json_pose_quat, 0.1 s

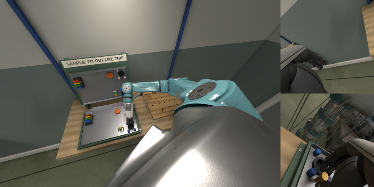R 337 -257 54, 2 4 -100, -63 78 2, 23, tips 15 28 124, 24 66 126, 7 66 125. L 362 302 255, 0 0 -100, -100 0 0, 96, tips 15 12 123, 21 -106 124, 4 -106 125. Base. Head -50 46. Camera 84 -62 633, 45 -53 -72, -76 -65 0
{"right": {"position": [0.337, -0.257, 0.054], "rotation": [0.016, -0.334, 0.942, 0.014], "gripper": 0.023, "thumb": [0.015, 0.028, 0.124], "index": [0.024, 0.066, 0.126], "middle": [0.007, 0.066, 0.125]}, "left": {"position": [0.362, 0.302, 0.255], "rotation": [0.001, 0.707, -0.707, -0.001], "gripper": 0.096, "thumb": [0.015, 0.012, 0.123], "index": [0.021, -0.106, 0.124], "middle": [0.004, -0.106, 0.125]}, "base": [0.000, 0.000, 0.000], "head": [-0.869, 0.804]}

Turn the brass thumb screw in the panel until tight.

{"right": {"position": [0.338, -0.257, 0.054], "rotation": [0.017, -0.553, 0.833, 0.005], "gripper": 0.024}}
